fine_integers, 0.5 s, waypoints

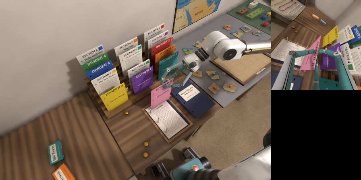R 481 16 970, 6 77 -63, 100 1 10, 6, tips 0 -10 199, 8 6 200, -7 6 201. Base. Camera 125 276 1607, 52 -15 -84, -41 -91 -9
48105,1608,97016,-16742,-17699,-8920,647,0,-991,19924,760,582,19980,-725,601,20052,0,0,0

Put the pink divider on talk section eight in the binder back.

48159,497,90025,-12898,-13777,-11510,791,0,-1002,19922,935,485,19984,-926,601,19951,-5,-3,1
